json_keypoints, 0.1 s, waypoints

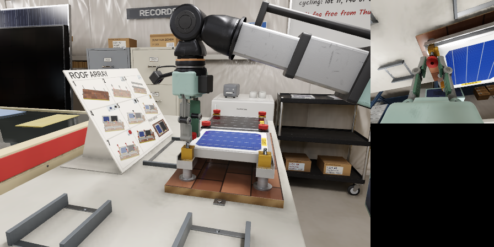R -28 601 1011, 0 0 -100, 100 -9 0, 26. Base. Camera -542 378 1157, 89 41 -22, 42 -91 0
{"arm": {"points": [-27.5, 601.5, 1130.8, -50.7, 602.9, 1010.8, -4.4, 599.0, 1010.8]}, "base": [0.0, 0.0, 0.000]}

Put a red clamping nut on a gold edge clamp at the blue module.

{"arm": {"points": [-27.1, 608.6, 1128.8, -44.9, 609.7, 1008.8, -9.4, 606.6, 1008.8]}}
